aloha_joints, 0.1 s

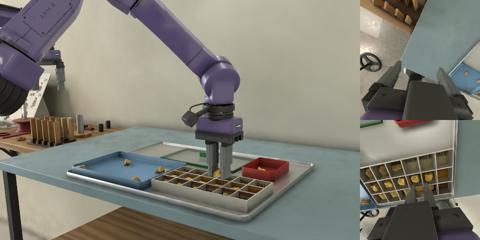R joints 152 25 -55 101 28 -52 -37, 306 -623 65, 1 1 -100, -31 -95 -1, 22. L joints 136 -9 28 57 16 -96 57, 586 38 230, 0 0 -100, 0 -100 0, 94. Torso joints 684. Base. Camera -494 -815 327, 93 33 -17, 33 -94 -3
[2.371, -0.149, 0.481, 0.987, 0.278, -1.683, 1.000, 1.00, 2.655, 0.441, -0.955, 1.761, 0.486, -0.900, -0.639, 0.23, 0.684, 0.000, 0.000, 0.000]

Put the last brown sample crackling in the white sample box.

[2.370, -0.149, 0.481, 0.986, 0.278, -1.684, 1.000, 1.00, 2.663, 0.578, -1.036, 1.621, 0.459, -0.953, -0.703, 0.21, 0.684, 0.000, 0.000, 0.000]
